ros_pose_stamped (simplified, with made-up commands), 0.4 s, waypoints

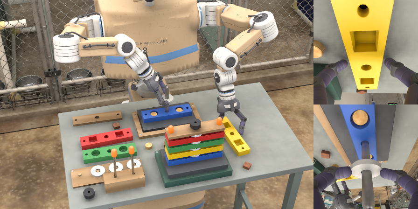R 319 2 972, 3 50 -87, -98 17 6, 43, tips 0 -30 131, 0 30 131. L 479 223 880, 40 5 -91, -14 99 0, 63, tips 0 40 146, 0 -39 146. Base. Camera 1748 -357 2168, -75 17 -64, 22 97 -1
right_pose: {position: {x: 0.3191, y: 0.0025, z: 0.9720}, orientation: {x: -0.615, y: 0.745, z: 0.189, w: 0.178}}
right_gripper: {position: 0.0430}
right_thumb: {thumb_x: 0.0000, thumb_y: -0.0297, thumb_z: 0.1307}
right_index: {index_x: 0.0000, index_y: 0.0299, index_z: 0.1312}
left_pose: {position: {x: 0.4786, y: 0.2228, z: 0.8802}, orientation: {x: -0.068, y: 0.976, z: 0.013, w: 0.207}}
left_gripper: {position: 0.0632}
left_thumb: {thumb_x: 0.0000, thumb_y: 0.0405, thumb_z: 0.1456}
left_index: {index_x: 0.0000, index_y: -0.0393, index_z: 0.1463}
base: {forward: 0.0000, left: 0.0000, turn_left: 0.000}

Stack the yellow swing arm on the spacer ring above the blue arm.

right_pose: {position: {x: 0.3188, y: 0.0020, z: 0.9176}, orientation: {x: -0.615, y: 0.745, z: 0.188, w: 0.179}}
right_gripper: {position: 0.0286}
right_thumb: {thumb_x: 0.0000, thumb_y: -0.0097, thumb_z: 0.1202}
right_index: {index_x: 0.0000, index_y: 0.0000, index_z: 0.1161}
left_pose: {position: {x: 0.4785, y: 0.2225, z: 0.8798}, orientation: {x: -0.068, y: 0.976, z: 0.013, w: 0.207}}
left_gripper: {position: 0.0634}
left_thumb: {thumb_x: 0.0000, thumb_y: 0.0406, thumb_z: 0.1456}
left_index: {index_x: 0.0000, index_y: -0.0397, index_z: 0.1463}
base: {forward: 0.0005, left: 0.0005, turn_left: 0.000}
